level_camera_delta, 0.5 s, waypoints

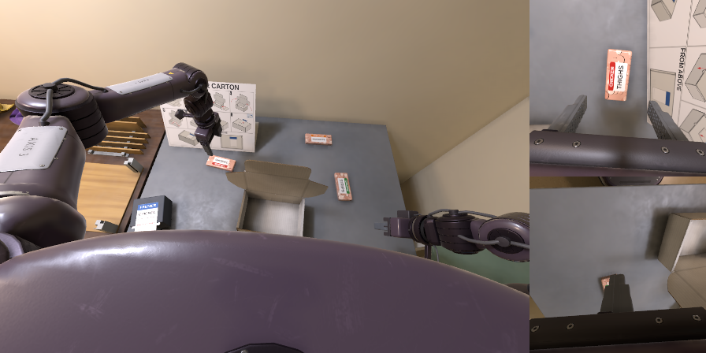R 346 606 139, -23 93 28, -97 -25 2, 0. L -200 645 475, 0 100 1, 26 -1 97, 84. Base. Camera 808, 0 89 45, 100 0 0

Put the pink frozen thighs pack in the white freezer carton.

R501601500500500500500 L500605500 B500500500
